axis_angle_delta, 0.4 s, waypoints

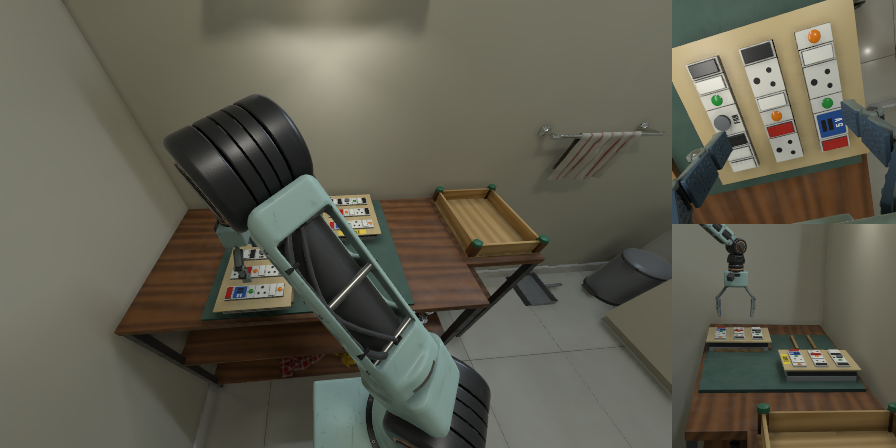R 436 358 142, 0 0 -100, -100 0 0, 122. Base. Camera 2 129 709, 71 -5 -70, -8 -100 0

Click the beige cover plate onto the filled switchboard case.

position: -2.6 -0.1 4.2; rotation: -0.77 0.64 0.06 0.3; gripper: 13.8
base: 0.0 0.0 0.0
